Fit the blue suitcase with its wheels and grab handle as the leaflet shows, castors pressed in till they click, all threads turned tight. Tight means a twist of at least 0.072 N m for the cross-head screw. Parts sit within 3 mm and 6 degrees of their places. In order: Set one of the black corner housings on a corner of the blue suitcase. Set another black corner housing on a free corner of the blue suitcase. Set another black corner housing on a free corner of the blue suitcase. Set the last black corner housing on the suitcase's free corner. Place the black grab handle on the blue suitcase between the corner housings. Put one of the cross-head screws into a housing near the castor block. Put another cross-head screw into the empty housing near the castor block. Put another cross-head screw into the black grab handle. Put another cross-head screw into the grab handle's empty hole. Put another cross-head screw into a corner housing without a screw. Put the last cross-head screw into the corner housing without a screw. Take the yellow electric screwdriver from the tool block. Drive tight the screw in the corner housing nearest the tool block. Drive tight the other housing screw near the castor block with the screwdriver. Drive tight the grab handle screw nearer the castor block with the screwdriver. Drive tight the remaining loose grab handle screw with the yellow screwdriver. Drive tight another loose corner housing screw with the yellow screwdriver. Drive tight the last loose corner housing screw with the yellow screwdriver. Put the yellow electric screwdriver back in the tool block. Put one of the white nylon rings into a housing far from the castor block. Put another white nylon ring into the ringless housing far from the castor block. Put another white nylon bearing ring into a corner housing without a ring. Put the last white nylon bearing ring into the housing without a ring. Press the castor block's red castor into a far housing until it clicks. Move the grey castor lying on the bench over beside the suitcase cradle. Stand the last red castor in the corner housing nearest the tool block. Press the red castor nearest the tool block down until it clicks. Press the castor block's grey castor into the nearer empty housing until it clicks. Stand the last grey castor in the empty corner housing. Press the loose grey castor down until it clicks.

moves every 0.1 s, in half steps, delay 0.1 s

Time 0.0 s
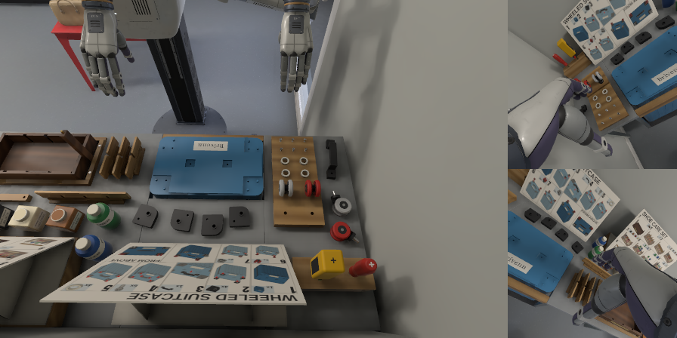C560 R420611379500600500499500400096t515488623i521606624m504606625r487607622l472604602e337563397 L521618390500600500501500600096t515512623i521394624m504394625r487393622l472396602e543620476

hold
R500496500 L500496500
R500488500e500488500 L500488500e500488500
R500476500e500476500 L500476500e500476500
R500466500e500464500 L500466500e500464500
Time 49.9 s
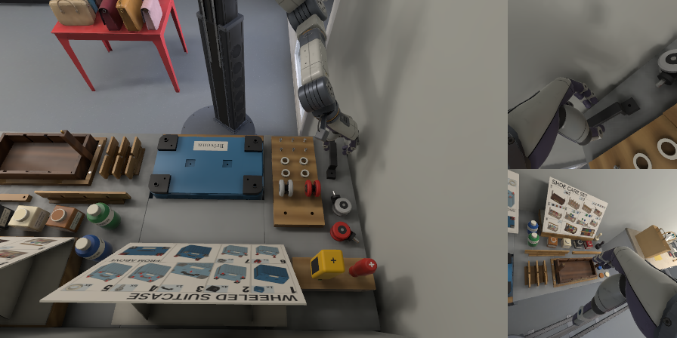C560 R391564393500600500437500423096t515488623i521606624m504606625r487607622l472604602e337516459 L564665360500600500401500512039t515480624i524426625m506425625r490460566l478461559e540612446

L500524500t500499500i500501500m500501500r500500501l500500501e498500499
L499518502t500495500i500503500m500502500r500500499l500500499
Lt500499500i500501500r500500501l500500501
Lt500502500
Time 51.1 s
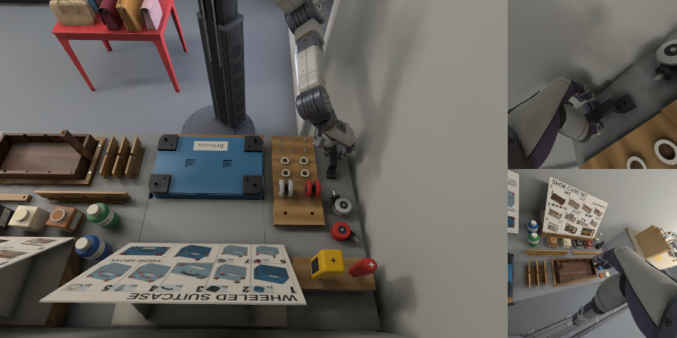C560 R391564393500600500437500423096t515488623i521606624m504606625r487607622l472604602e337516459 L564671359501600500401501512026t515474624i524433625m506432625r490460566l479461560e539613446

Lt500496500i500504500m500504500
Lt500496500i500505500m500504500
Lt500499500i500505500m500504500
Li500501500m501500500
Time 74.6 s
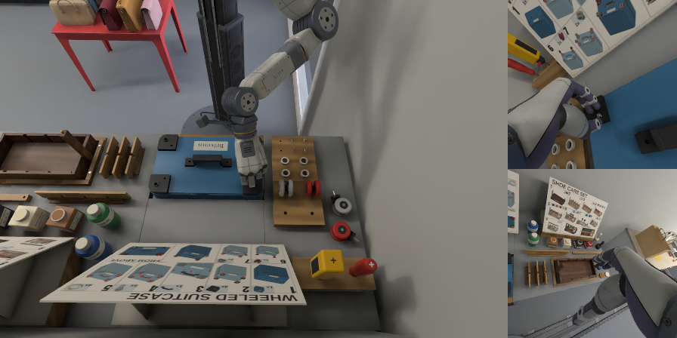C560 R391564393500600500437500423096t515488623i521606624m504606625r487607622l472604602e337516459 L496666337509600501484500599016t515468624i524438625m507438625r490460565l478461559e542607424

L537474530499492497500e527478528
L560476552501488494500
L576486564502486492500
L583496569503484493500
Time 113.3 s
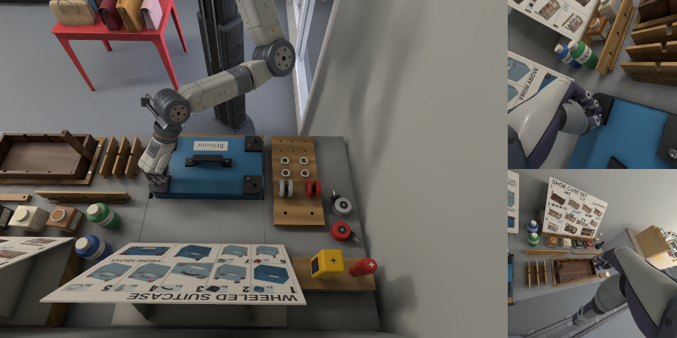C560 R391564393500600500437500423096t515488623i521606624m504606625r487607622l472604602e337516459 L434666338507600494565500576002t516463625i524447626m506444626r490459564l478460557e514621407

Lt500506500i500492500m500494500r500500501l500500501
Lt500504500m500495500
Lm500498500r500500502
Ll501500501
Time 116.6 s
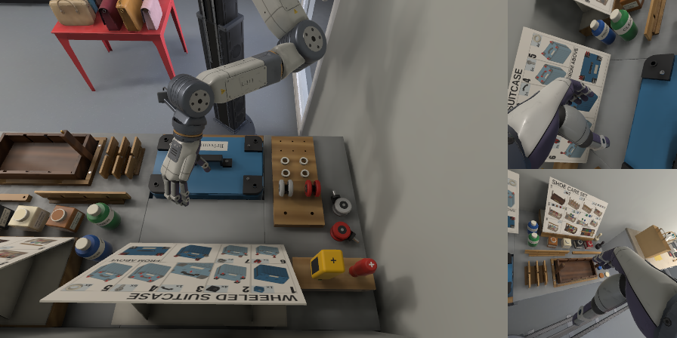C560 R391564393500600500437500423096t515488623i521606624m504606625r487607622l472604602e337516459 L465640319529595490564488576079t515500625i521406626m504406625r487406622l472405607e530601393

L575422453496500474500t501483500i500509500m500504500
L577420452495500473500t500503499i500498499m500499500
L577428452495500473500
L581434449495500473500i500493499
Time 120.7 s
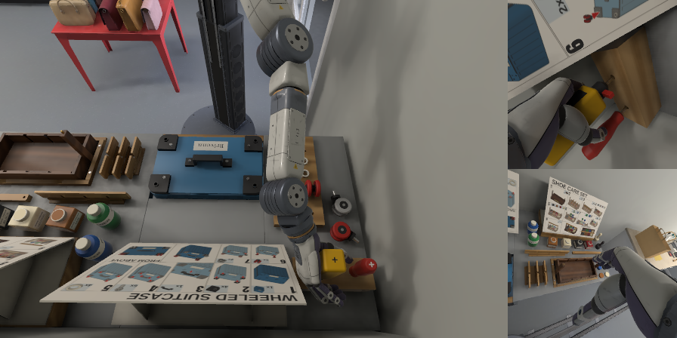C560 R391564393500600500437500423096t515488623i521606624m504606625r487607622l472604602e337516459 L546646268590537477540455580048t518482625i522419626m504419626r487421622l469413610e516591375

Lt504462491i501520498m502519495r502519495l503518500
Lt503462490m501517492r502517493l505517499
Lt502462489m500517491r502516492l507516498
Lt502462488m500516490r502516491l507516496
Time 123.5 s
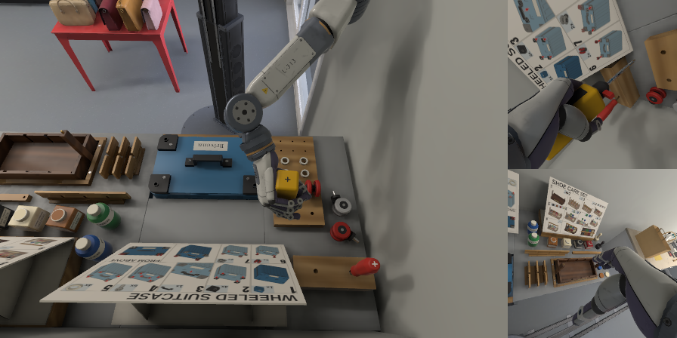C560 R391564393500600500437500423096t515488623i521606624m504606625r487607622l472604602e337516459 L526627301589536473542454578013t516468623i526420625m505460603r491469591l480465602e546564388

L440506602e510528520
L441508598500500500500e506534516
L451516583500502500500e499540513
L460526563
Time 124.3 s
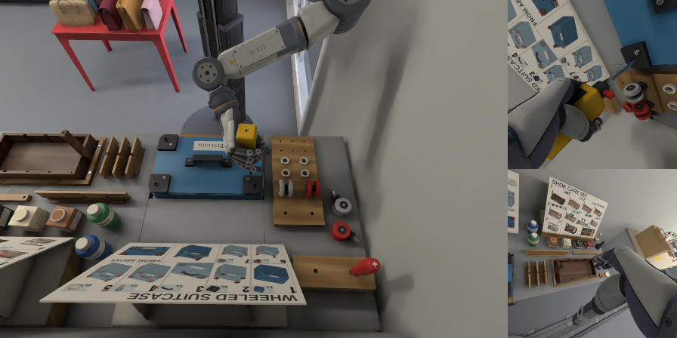C560 R391564393500600500437500423096t515488623i521606624m504606625r487607622l472604602e337516459 L506633333588537471545454577013t516468623i526420625m505460603r491469591l480465602e547575393

hold
hold
L498500504497486505500
L499502506496474509500
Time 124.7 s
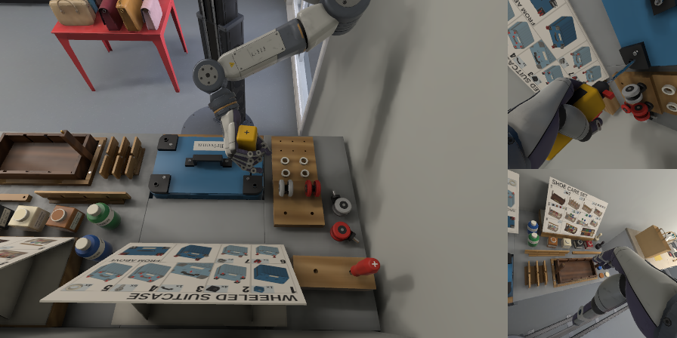C560 R391564393500600500437500423096t515488623i521606624m504606625r487607622l472604602e337516459 L507634333588537471544454577013t516468623i526420625m505460603r491469591l480465602e547576393

L497504507496474509500
L497504505497484505500
L498504504499492502500
L500502500
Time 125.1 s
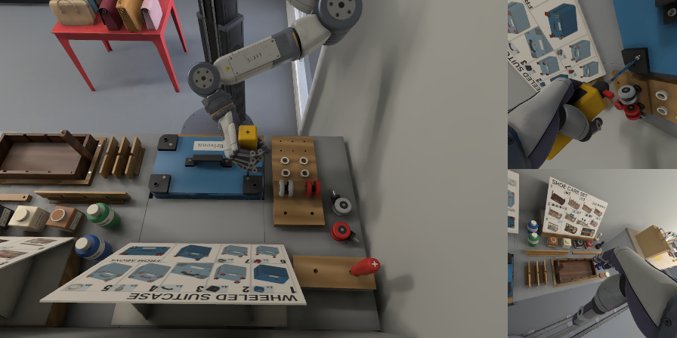C560 R391564393500600500437500423096t515488623i521606624m504606625r487607622l472604602e337516459 L506635335590541483535458584013t516468623i526420625m505460603r491469591l480465602e544584394

L500500500
hold
L499500502499500502500
hold
hold
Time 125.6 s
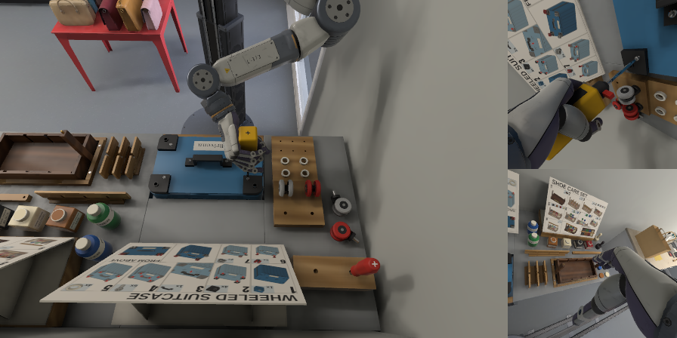C560 R391564393500600500437500423096t515488623i521606624m504606625r487607622l472604602e337516459 L506636335590541485533459585013t516468623i526420625m505460603r491469591l480465602e544585395

hold
L500500500
L500504500500498500500
L500508500
L500510500
L500512500
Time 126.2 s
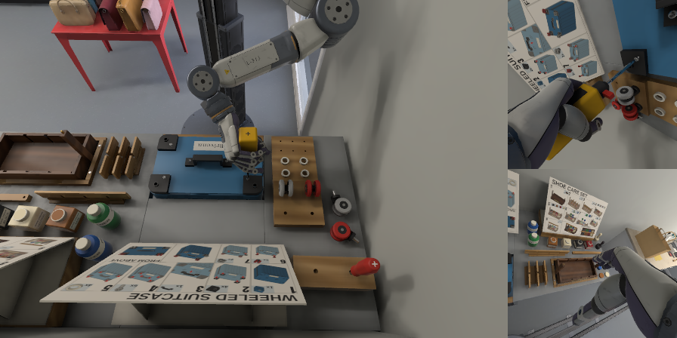C560 R391564393500600500437500423096t515488623i521606624m504606625r487607622l472604602e337516459 L506637335590540485532459585013t516468623i526420625m505460603r491469591l480465602e543586395

L500512500
L499514502
hold
hold
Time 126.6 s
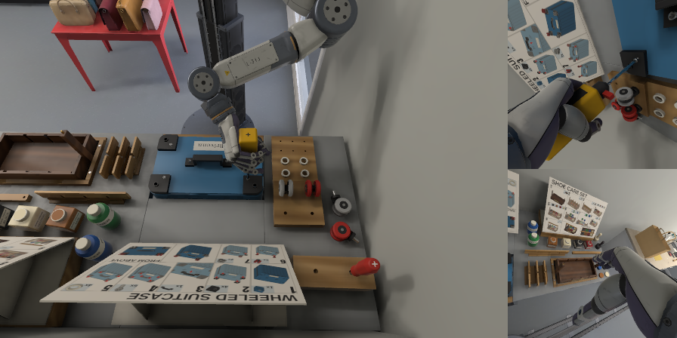C560 R391564394500600500437500423096t515488623i521606624m504606625r487607622l472604602e337516459 L506638335590541485532460586013t515469623i526421626m505461603r491469591l480465602e543586395

hold
hold
hold
hold
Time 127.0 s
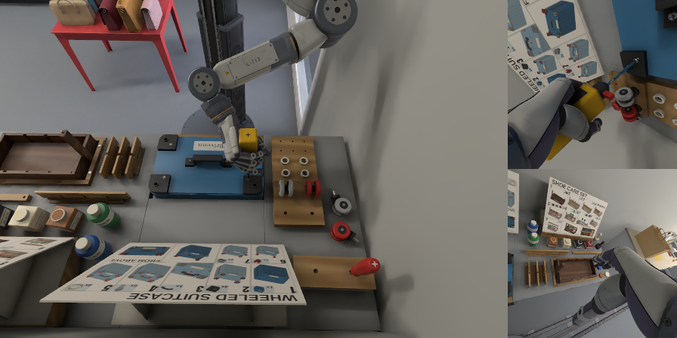C560 R391564394500600500437500423096t515488623i521606624m504606625r487607622l472604602e337516459 L506638335590541485532460586013t515469622i526421626m505461603r491469591l480465601e543586395

hold
hold
L500512500
hold
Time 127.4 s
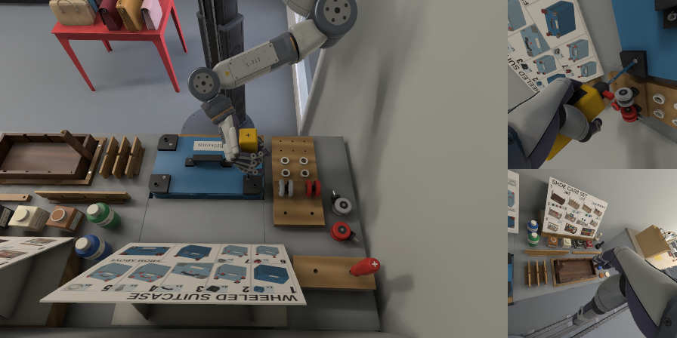C560 R391564394500600500437500423096t515488623i521606624m504606625r487607622l472604602e337516459 L506638335590541485532459585013t515469622i526421626m505461603r491469591l480465601e543587395

hold
hold
hold
L499512502
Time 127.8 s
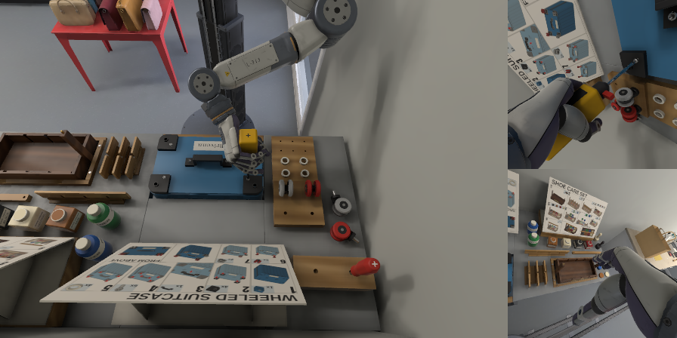C560 R391564394500600500437500423096t515488623i521606624m504606625r487607622l472604602e337516459 L507638334590541485532459585013t515469622i526421626m505461603r491469591l480465601e543587395

hold
hold
L500512500
hold
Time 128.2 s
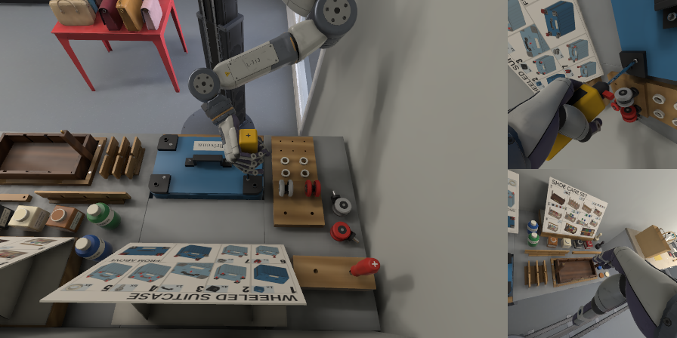C560 R391564394500600500437500423096t515488623i521606624m504606625r487607622l472604602e337516459 L507638334590541485532459585013t515469622i526421626m505461603r491469591l480465601e543587395

L499512502
hold
L500512500
hold
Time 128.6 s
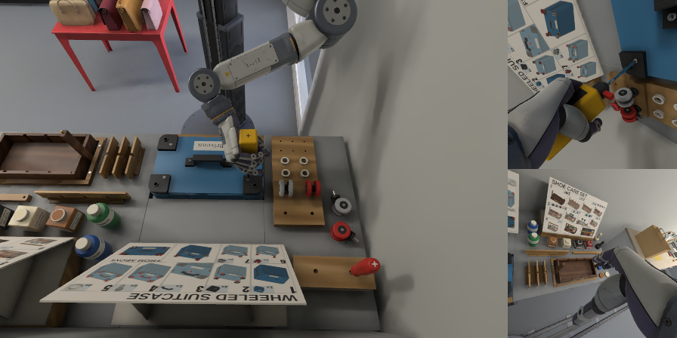C560 R391564394500600500437500423096t515488623i521606624m504606625r487607622l472604602e337516459 L507638335590541485532459585013t515469622i526421626m505461603r491469591l480465601e543587395

L499512502
hold
hold
hold
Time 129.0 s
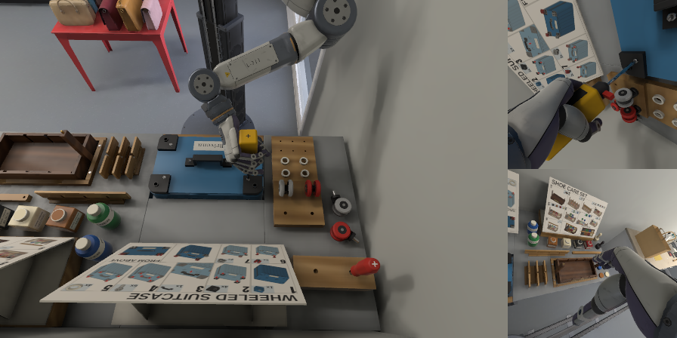C560 R391564394500600500437500423096t515488623i521606624m504606625r487607622l472604602e337516459 L507639334590541485532459585013t515469622i526421626m505461603r491469591l480465601e543587395

hold
hold
hold
hold
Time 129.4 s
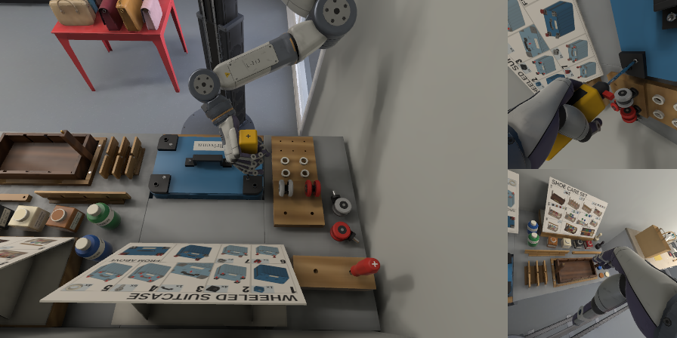C560 R391564394500600500437500423096t515488623i521606624m504606625r487607622l472604602e337516459 L506639334590541485532459585013t515469622i526421626m505461603r491469591l480465601e543587395

hold
hold
hold
hold
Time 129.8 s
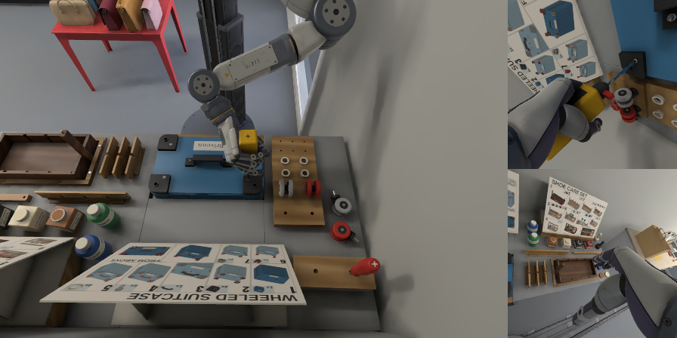C560 R391564393500600500437500423096t515488623i521606624m504606625r487607622l472604602e337516459 L506639334590541486532459586013t516469622i526421626m505461603r491469591l480465601e542587395

hold
L502502501
L502496501
L500494500500502500500
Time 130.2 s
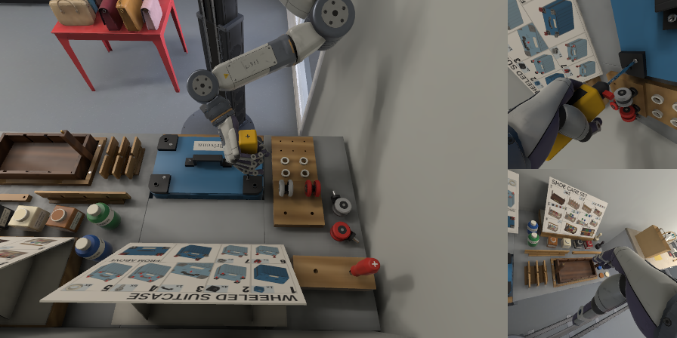C560 R391564393500600500437500423096t515488623i521606624m504606625r487607622l472604602e337516459 L506639335590541487531459586012t516468622i525421626m505461603r491470590l480465601e542588395

L499494502499498502500
L500492504499494502500
L500490504500492500500
L499490502
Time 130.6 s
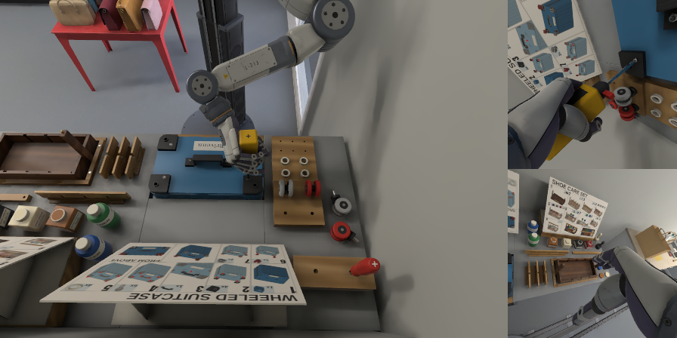C560 R391564393500600500437500423096t515488623i521606624m504606625r487607622l472604602e337516459 L507639335591541489529459586012t516468622i526421626m505461603r491469591l480465601e542588395

L498492499
hold
hold
hold
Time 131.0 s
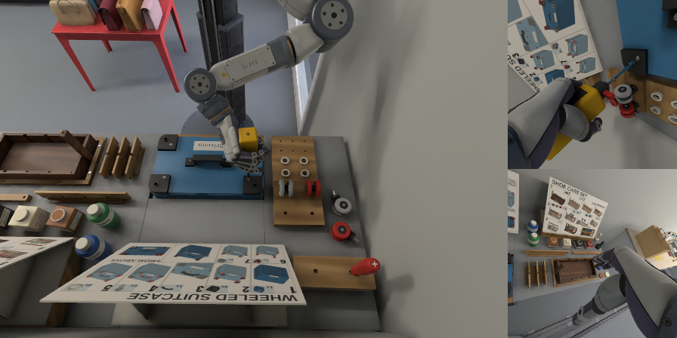C560 R391564393500600500437500423096t515488623i521606624m504606625r487607622l472604602e337516459 L507637335591540492526459587012t516468622i526421626m505461603r491469591l480465601e541589395

L499498502
L499498502499500502500
hold
hold
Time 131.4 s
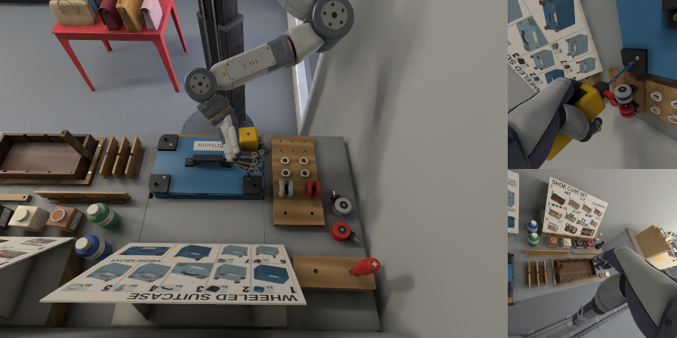C560 R391564393500600500437500423096t515488623i521606624m504606625r487607622l472604602e337516459 L507637335591540491526459587012t516468622i526421626m505461603r491469591l480465601e541588395

L500496500
L499492506
L499482539500508500500
L500474577502518501500
L500480606502522501500
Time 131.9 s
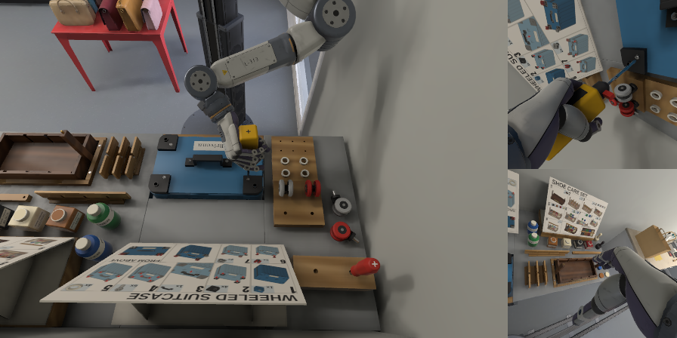C560 R391564393500600500437500423096t515488623i521606624m504606625r487607622l472604602e337516459 L507636336591540491527459587012t516468622i526421626m505461603r491469591l480465601e543586395

L500490610499522502500
L500502595499518502500
L500506571502514501500
L499512539502508501500
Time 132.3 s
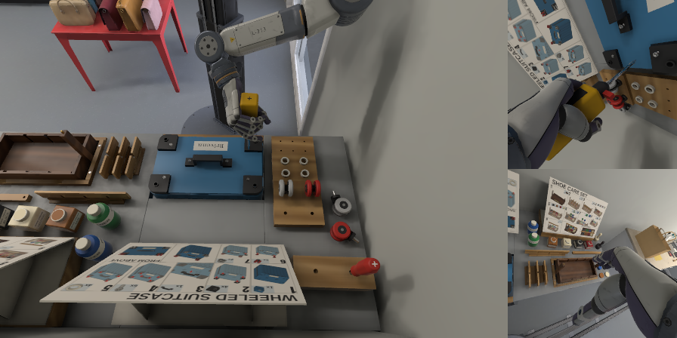C560 R391564393500600500437500423096t515488623i521606624m504606625r487607622l472604602e337516459 L507633358588541476542459581012t516468622i526421626m505461603r491469591l480465601e551574399

L500514515
L501510503
L500504500
hold
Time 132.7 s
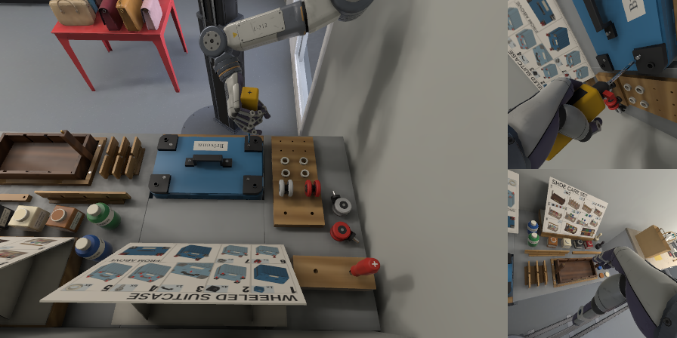C560 R391564393500600500437500423096t515488623i521606624m504606625r487607622l472604602e337516459 L507635363587541473545459580012t516468622i526421626m505461603r491469591l480465601e552574401

hold
hold
L496498500498500499500
L494498499
L496500500498502499500
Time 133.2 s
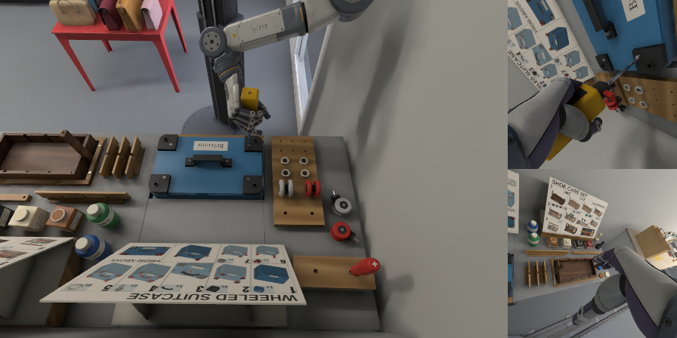C560 R391564393500600500437500423096t515488623i521606624m504606625r487607622l472604602e337516459 L507635363587541473544459580012t516468622i526421626m505461603r491469591l480465601e552575401

L498502499
hold
hold
L499500502
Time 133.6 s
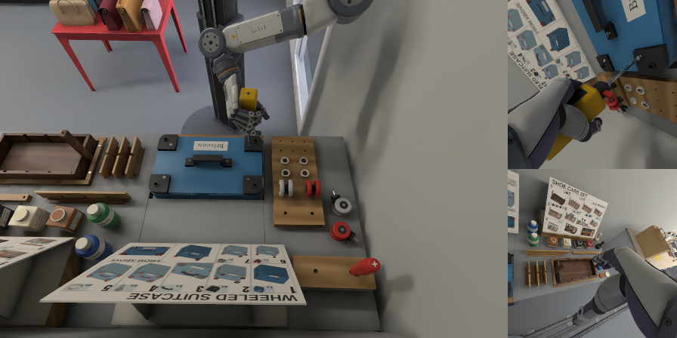C560 R391564393500600500437500423096t515488623i521606624m504606625r487607622l472604602e337516459 L506636363587540471545460580012t516468622i526421626m505461603r491469591l480465601e552576401

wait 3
L499500502
L499504502501498503500
L499508502
L498510499
L498512499
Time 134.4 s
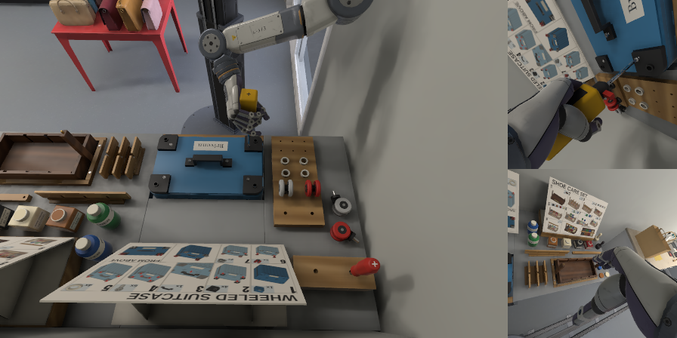C560 R391564393500600500437500423096t515488623i521606624m504606625r487607622l472604602e337516459 L506637363587540472544460580012t516468622i526421626m505461603r491469591l480465601e552577402

L499514502
L499512502
hold
hold
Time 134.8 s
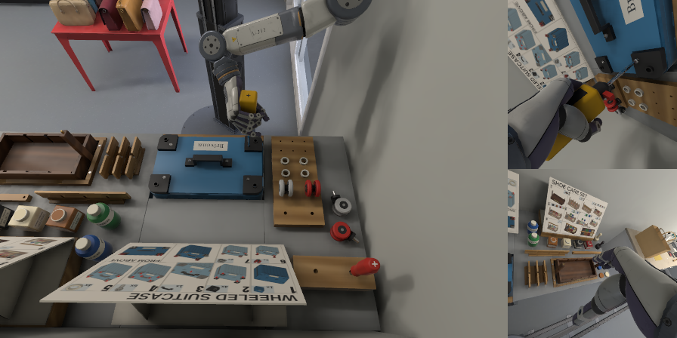C560 R391564394500600500437500423096t515488623i521606624m504606625r487607622l472604602e337516459 L506638363587540472544460580012t515468622i526422626m505461603r491469591l480465601e551579403

hold
hold
hold
hold
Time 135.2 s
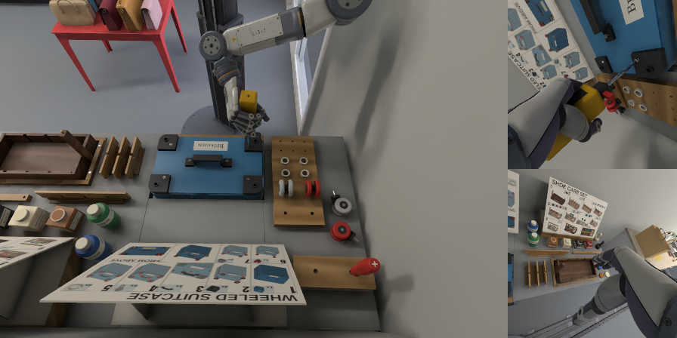C560 R391564394500600500437500423096t515488623i521606624m504606625r487607622l472604602e337516459 L506638363587541472544460580012t515468622i526422626m505461603r491469591l480465601e551578402

hold
hold
L499510502
hold
